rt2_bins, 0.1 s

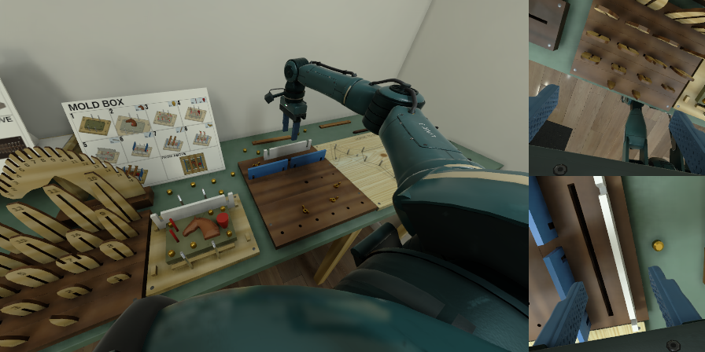R 567 -443 104, 0 1 -100, 98 -17 -1, 62. L 438 324 298, 0 0 -100, 0 -100 0, 110. Base. Head -31 43. Camera 100 -44 442, 62 -38 -68, -52 -85 0

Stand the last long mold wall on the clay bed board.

0 128 127 126 128 128 128 112 128 128 128 128 128 128 0 128 128 128 128 128
